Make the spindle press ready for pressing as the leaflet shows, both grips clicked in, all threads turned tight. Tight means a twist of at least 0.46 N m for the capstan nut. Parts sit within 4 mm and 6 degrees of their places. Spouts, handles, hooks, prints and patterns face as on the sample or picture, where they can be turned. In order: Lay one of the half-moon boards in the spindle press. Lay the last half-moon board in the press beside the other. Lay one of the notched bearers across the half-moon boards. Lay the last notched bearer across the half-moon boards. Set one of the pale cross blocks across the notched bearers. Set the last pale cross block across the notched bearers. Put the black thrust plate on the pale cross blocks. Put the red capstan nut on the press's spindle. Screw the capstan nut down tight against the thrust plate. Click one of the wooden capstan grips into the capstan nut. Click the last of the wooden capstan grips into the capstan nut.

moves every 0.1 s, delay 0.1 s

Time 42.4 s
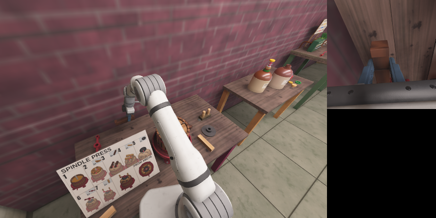C543 R436666401479597491536499407030e488557339

R514457480500519500500
R515457480499519501500
R515458480499518501500
R517463480499518501500
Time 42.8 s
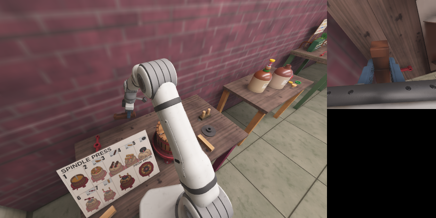C543 R443646391477597498506499400030e495540327

R520468479500518501500
R525474478500518501500
R530480477500519500500
R534488476499519500500
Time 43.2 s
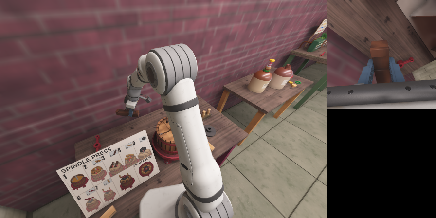C543 R452636383476597504481500402030e505527313

R537494475499518500500
R540499475500518500500
R542502476500519499500
R544504479500519499500
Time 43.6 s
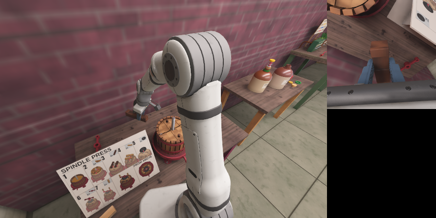C543 R469635373478597511455500411030e514520301

R544506482500518500500
R545509485499518500500
R546511487499519500500
R547512489500519499500
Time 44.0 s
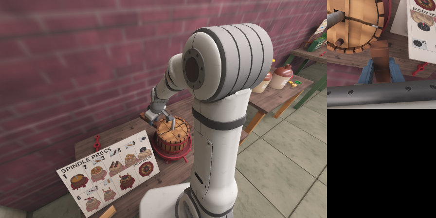C543 R488639366482597515432499426030e521517294

R546512490500518499500
R541512491500516499500
R534512493501514500500
R522512496501508500500
